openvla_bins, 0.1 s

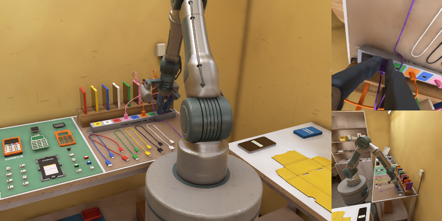R -25 1 1476, -18 77 61, -87 17 -47, 14. Base. Camera 622, 3 -92 -39

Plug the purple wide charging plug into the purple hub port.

128 128 128 128 128 128 69 128 128 128
